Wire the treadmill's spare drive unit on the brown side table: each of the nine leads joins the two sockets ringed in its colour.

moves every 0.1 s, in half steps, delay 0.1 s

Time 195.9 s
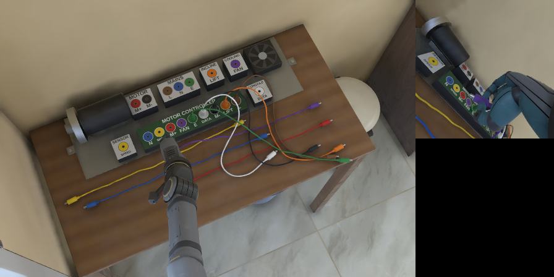C570 R477819361518591537464471589002t514528590i515547591m505537553e490749251

R550484551518496453500
R531492564516494453500
R512498573514492454500
R494504574514488454500
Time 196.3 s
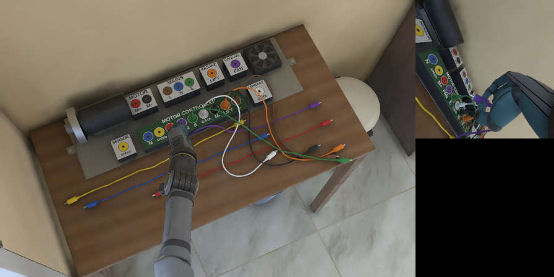C570 R483817370537581545455474585002t514528590i515547591m505537553e481757254

R480510574512486454500
R473520568512482454500
R471530565510480456500
R474542556510478458500
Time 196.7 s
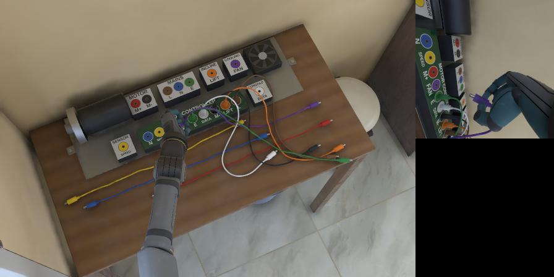C570 R479819382552566554441482579002t514528590i515547591m505537553e474771262

R480552545510478458500
R486560532508476460500
R491566522509476462500t500512494i502488493
R494566513508480471500
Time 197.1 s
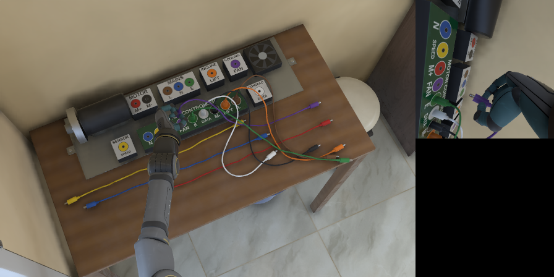C570 R476829389559548565427495569002t514528590i517547591m505537553e473778268

R497566507
R498552502
R500532500
hold
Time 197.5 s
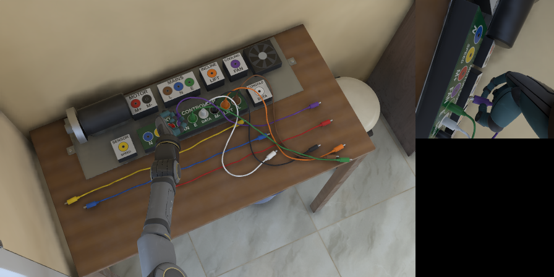C570 R476837390559544568425498566001t512528590i518547591m505537553e473783270

hold
Rt503508496i499492496m500501499
Rt503505498i499495498
Ri500495497
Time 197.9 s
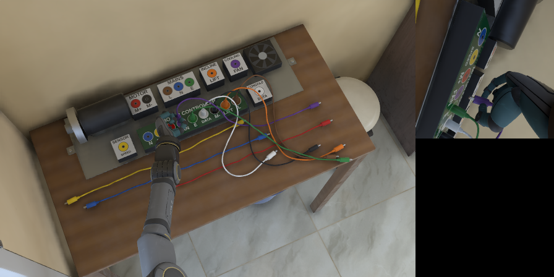C570 R476838390559544568425498566002t513528591i516547592m505538552e473783270

hold
R502500500t501506497
R504504501505500505500
R506508501510500511500i500494497
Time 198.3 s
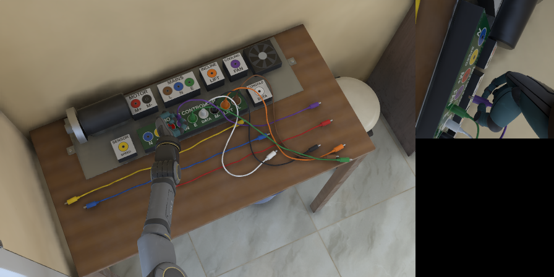C570 R476838390558544568425497566003t513527591i517547591m505538552e473783270

R508510503514500516500t501507497e520484515
R506510501517500518500
R508510503517500518500i501493496
R506512501515500518500
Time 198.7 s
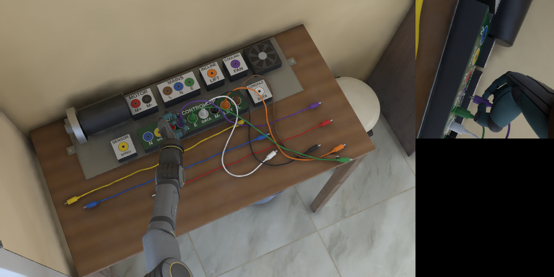C570 R477840390554543572426484565003t513527591i515547591m505538552e476781273

R504512501510500513500
R502514502t501508496
R502512502i502492495
R502512500
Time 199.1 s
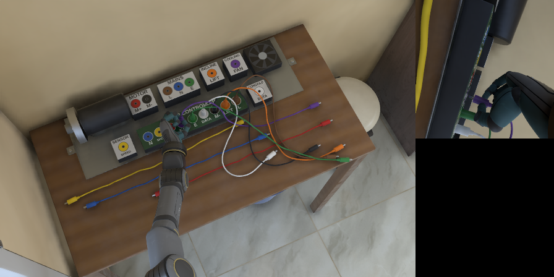C570 R477842391552543574427478564003t513527590i516547591m505538552e477782274

R500512498t501509496
R500510498
R500508498
Rt502510495i500491494
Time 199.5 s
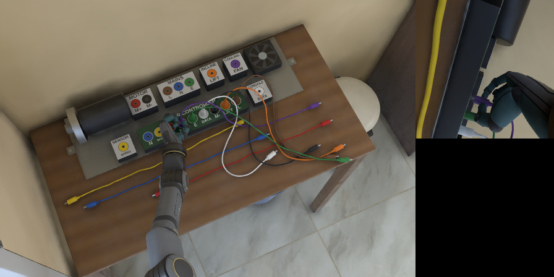C570 R477843390552543574427477564003t512528590i517547591m505538552e476783274

Rt503511495i501489494
Rt503512494i502488493
hold
hold
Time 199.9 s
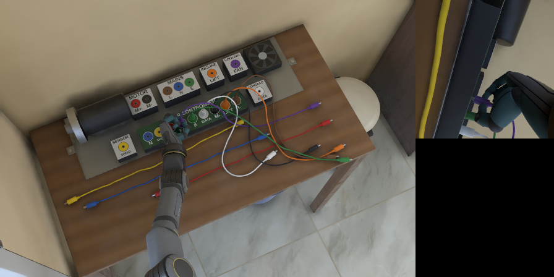C570 R477843390552543574427477564002t512528590i515547591m505538552e476783274

R500508502505500505500t504519488i504482487m500499501
R502514502508500511500t506527480i506476478
R502520500508500513500t506528479i506476477
R504524499508500513500t507528479i506475477
R504524497506500511500
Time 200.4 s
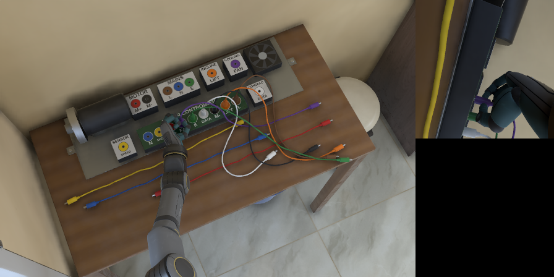C570 R477844390550542576428471563000t509530589i516547591m505537553e477784275

R504524499505500509500t510526481
hold
R502518500
hold
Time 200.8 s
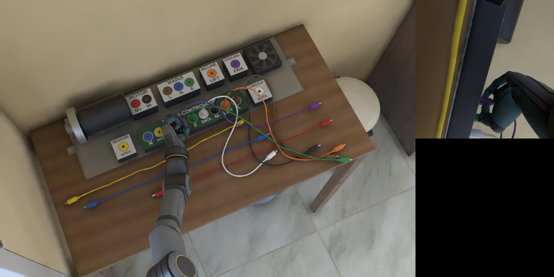C570 R477846391547543577430465562000t508531589i516548591m505537553e477785276

hold
hold
R500504498497500494500t506514492i503484491
R502494498494500489500t501500500i500499500
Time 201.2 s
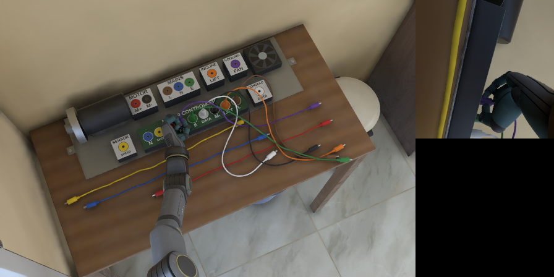C570 R477846391547543577430465562000t508531589i516548591m505537553e478785276

R502490498494500487500t500499500i500501500
R502486498t500499500
R497472492497500494500t500499499i500501499
R492456485t500498499i500502499
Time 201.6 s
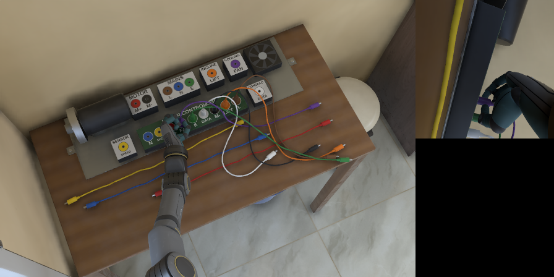C570 R477845390550543576428472563002t507529590i516550592m505537553e477783275

R486436476494500503500t503493500i499506499m500499503
R482428470489502510500t505494501m500499506
R484428470481502521500t505496501m500499506
R488434471474504528500t504499501i500501500m500500505
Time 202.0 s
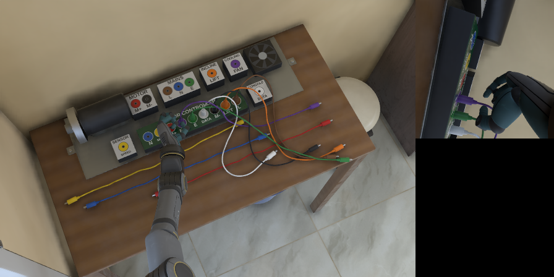C570 R474833386548549573429472565010t512523590i515556591m505536558e478773269

R494438473470504533500m500501504
R496444470467504535500
R497450462467504535500
R498460456467504535500m500500501
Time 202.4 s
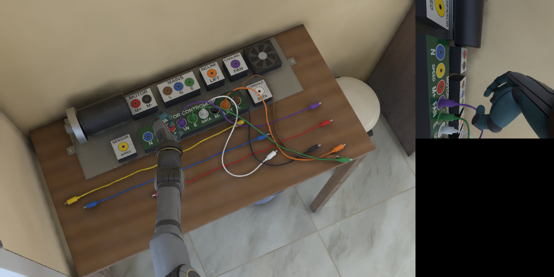C570 R473825381540567563435471571011t514523590i515556591m505537562e485761266

R497472448467502535500
R498480444467502535500
R497488440467502535500
R495494438467504535500
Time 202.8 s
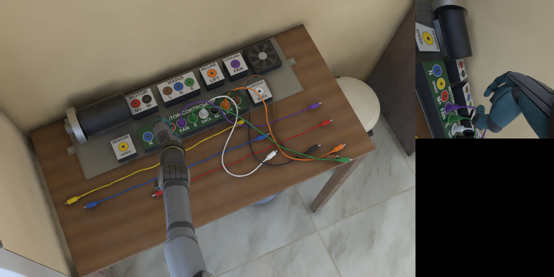C570 R472821370523586546443474578011t514523590i515556591m505537562e495751262

R495500438467504535500
R495506440467504535500
R496514442467502535500
R496522444467502535500
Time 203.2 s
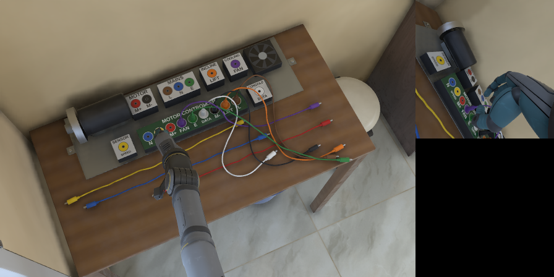C570 R471822361508595531449478583011t514523590i515556591m505537562e503746259

R497530450467502535500
R497538454465502535500
R497546462465504535500
R497552468467504535500
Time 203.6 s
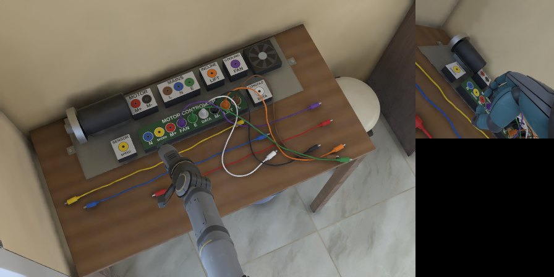C570 R469827352489599512454484587011t514523590i515556591m505537562e512745262

R498554474467504535500e523516537
R499552480467502537500e520522542
R500552484467502537500
R500550486469502535500
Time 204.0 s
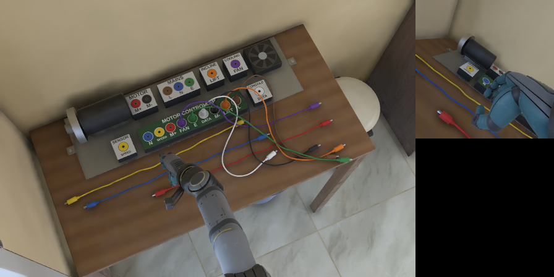C570 R468836346469595493458493591011t514523590i515556591m505537562e515748268

R500554486474502528500
R500554484481502521500
R500542488
hold
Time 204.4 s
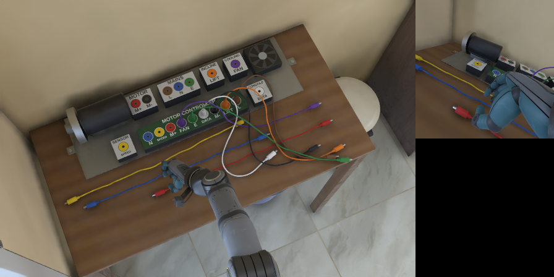C570 R467846343454587480460500592011t514523590i515556591m505537562e518753275

hold
R500502498
hold
R500500500
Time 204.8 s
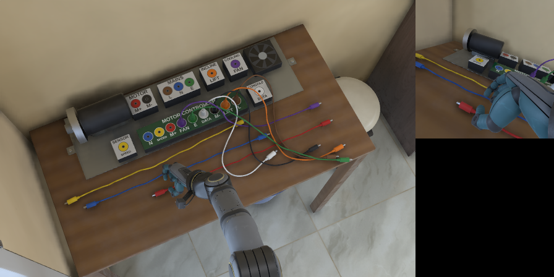C570 R468847343454586480460500592011t514523590i515556591m505537562e518753275

R493506497
R480520491
R471534484
R469546484
